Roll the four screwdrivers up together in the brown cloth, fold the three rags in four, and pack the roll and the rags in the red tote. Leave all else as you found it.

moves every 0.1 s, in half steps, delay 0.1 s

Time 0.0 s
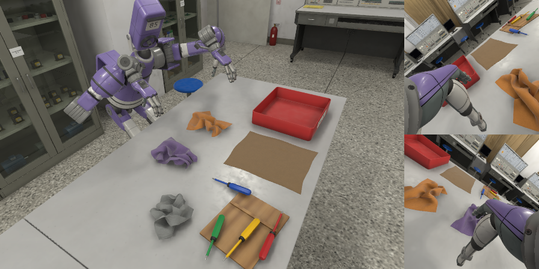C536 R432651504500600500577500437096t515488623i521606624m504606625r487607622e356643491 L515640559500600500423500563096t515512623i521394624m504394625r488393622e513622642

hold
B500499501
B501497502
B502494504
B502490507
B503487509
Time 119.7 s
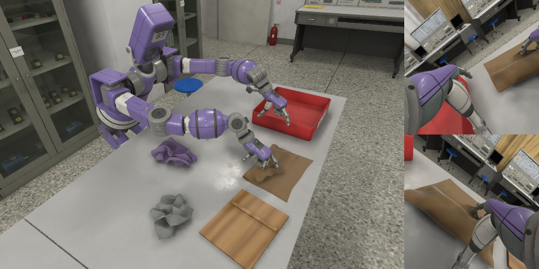C536 R547686440503600498585496448090t521470615i529610621m505541564r490538559e450641458 L572666495504600497415505552090t521530614i529391621m506459564r490462558e519633577

R487500485
R487500487
R487500485
R487498487
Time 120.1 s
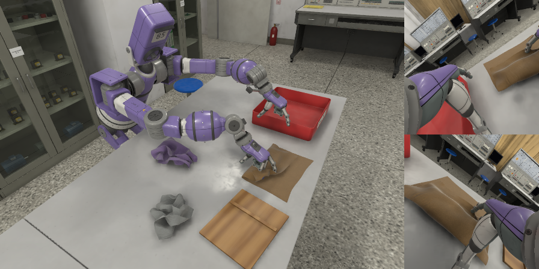C536 R545686437503600498585496448090t521470615i529610621m505541564r490538559e448641456 L572666495504600497415505552090t521530614i529391621m506459564r490462558e519633577

R487500485
R487500485
R487500485
R487500485
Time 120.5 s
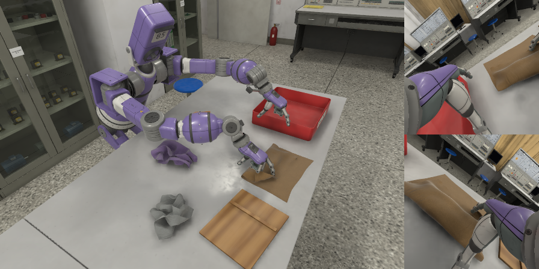C536 R542686434503600498585496448090t521470615i529610621m505541564r490538559e445641453 L572666495504600497415505552090t521530614i529391621m506459564r490462558e519633577

R487502485
R487502485
R489500483
R491500486
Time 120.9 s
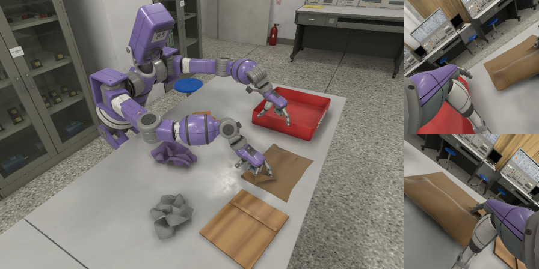C536 R540686431503600498585496448090t521470615i529610621m505541564r490538559e442642451 L572666495504600497415505552090t521530614i529391621m506459564r490462558e519633577

R491500484
R491500484
R491500482
R493500482
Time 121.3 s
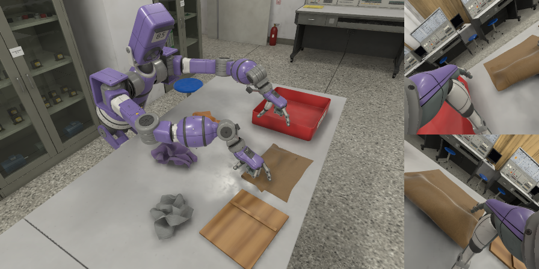C536 R537686427503600498585497448090t521470615i529610621m505541564r490538559e440642449 L572666495504600497415505552090t521530614i529391621m506459564r490462558e519633577

R495500482
R495500482
R497500482
R501500482
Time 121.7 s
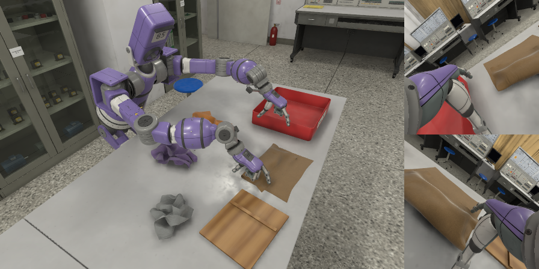C536 R536686423503600498585497448090t521470615i529610621m505541564r490538559e440642448 L572666495504600497415505552090t521530614i529391621m506459564r490462558e519633577

R503498482
R503496482
R503490486
R502482492
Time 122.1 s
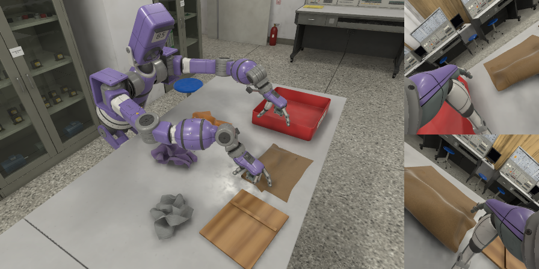C536 R537685420503600499585497448090t521470615i529610621m505541564r490538559e441641450 L572666495504600497415505552090t521530614i529391621m506459564r490462558e519633577

R500474500
R498468504
R496470506
R498474504e496484496
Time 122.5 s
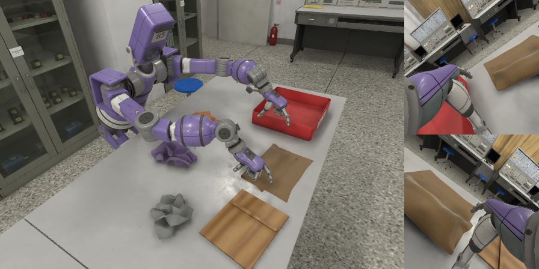C536 R537680420503600498585496448090t521470615i529610621m505541564r490538559e441639449 L572666495504600497415505552090t521530614i529391621m506459564r490462558e519633577

R498486502e498486496
R500494502
hold
hold
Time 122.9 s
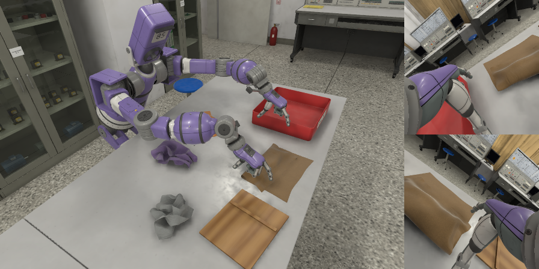C536 R536678421503600498585496448090t521470615i529610621m505541564r490538559e441637449 L572666495504600497415505552090t521530614i529391621m506459564r490462558e519633577

R502500504 L499504490
R506500506 L495510478
R507502512502500498500 L490518459498500502500
R509502514504500498500 L489522447496500502500
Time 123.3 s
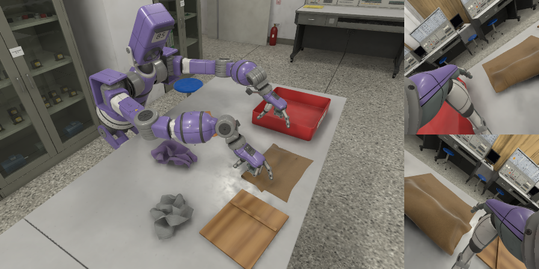C536 R537678422504600499585496448090t521470615i529610621m505541564r490538559e441637449 L571668491504600497415505552090t521530614i529391621m506459564r490462558e518634573

R511502519504500498500 L487524439496500502500
R513500519504500498500 L487524437496500502500
R511500519 L487524439496500502500
R509502518502500498500 L487524443e479498445
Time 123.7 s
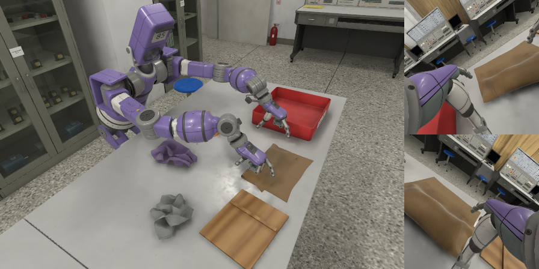C536 R540678426505600502585497448090t521470615i529610621m505541564r490538559e443637451 L569673478502600494415505552090t521530614i529391621m506459564r490462558e514636562

R509506518502500498500 L490524453498500500500
R507508516 L496522466498500500500
R505508516 L501524472
R503512516 L501526472
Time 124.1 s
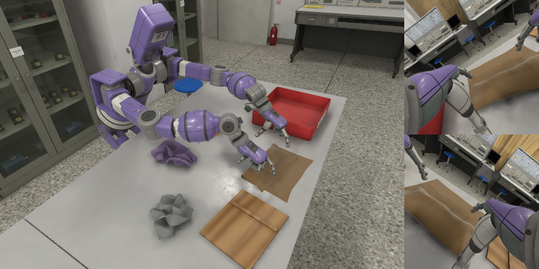C536 R541679430506600502585496448090t521470615i529610621m505541564r490538559e443638451 L567678470502600493415505552090t521530614i529391621m506459564r490462558e510637553

R503514512 L499526476
R501516512 L499526482500500500500
R500518508 L499522490
R498522504 L498520496
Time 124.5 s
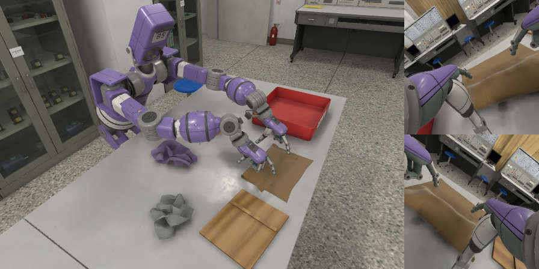C536 R542682432506600502585497448090t521470615i529610621m505541564r490538559e443640451 L567683466501600493415505552090t521530614i529391621m506459564r490462558e507638547

R498522502 L498520500502500502500
R498520502 L498520502
R494516504 L494516504
R488510507 L490510507
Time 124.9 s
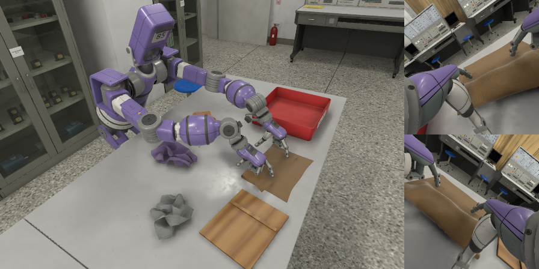C536 R541686432506600502585497448090t521470615i529610621m505541564r490538559e443642451 L567686466500600494415503552090t521530614i529391621m506459564r490462558e506640546

R486504509 L487504511
R484500509 L483500511500500502500
R486500509502500502500 L484500509
R484500509 L484500509502500502500
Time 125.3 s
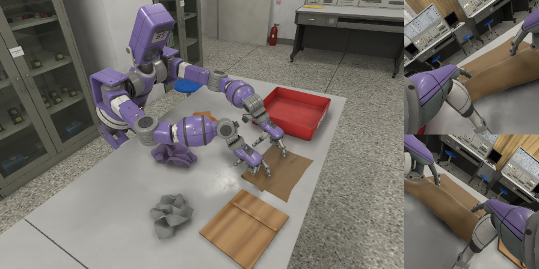C536 R538687434505600503585497448090t521470615i529610621m505541564r490538559e439643448 L563687468500600494415503552090t521530614i529390621m506459564r490462558e510642552

R484500509e487492487 L484500509
R484500509e485494487 L483500511
R484498509 L481502513
R481500511502500502500 L481500513500500502500
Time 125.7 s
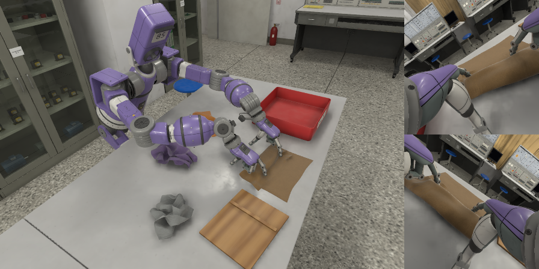C536 R535687436505600503585497448091t521470615i529610621m505541564r490538559e436642446 L560687470500600494415503552090t521530614i529390621m506459564r490462558e511642555

R479500511 L477500513
R479500513 L475498515502500502500
R479500513 L475500515
R479500513 L477500515
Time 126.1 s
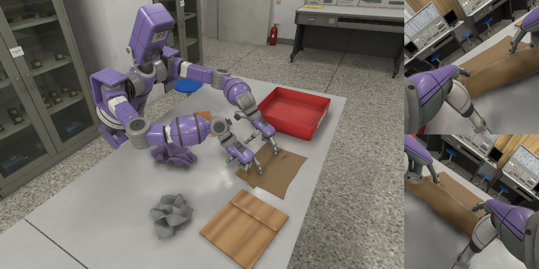C536 R531687439504600503585498448091t521470615i529611621m505541564r490538559e433643444 L556687473499600495415502552090t521530614i529390621m506459564r490462558e513643561

R479500513502498502500 L475500515e509496524
R479500513 L475500515500500502500
R477500513 L475500515
R477500513 L475500515
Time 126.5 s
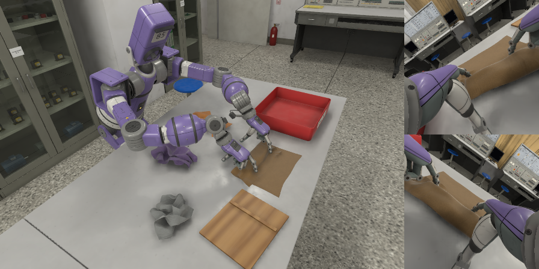C536 R526687442503600504586499448091t521470615i529611621m505541564r490538559e428644441 L550687477498600495415501552090t521530614i529390621m506459564r490462558e516643567

R481498513 L477498515502500502500
R483500511 L481500513
R490500505500500502500 L488500507
R496500502
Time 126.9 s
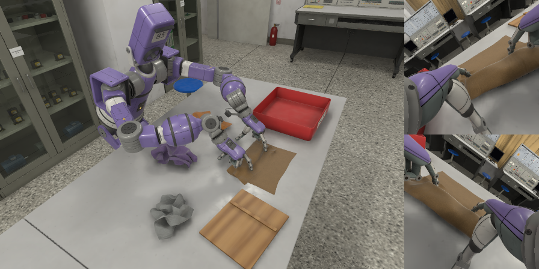C536 R522687444503600504586499448091t521470615i529611621m505541564r490538559e426644440 L546687479498600496415500552090t521530614i529390621m506459564r490462558e516644569

hold
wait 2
R492500506 L492500504
R484500509 L484500509
R477500513 L477500515
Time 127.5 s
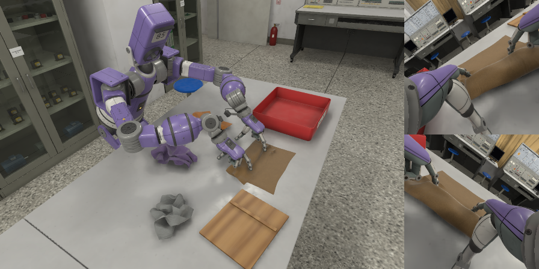C536 R521687444503600504586500448091t521470615i529611621m505541564r490538559e424644439 L545687480497600496415500552090t521530614i529390621m506459564r490462558e517644571

R475500515 L475500517
R475500517502500502500 L475500517500500502500
R475500515e482494491 L473500515
R475500515e482492491 L473500515
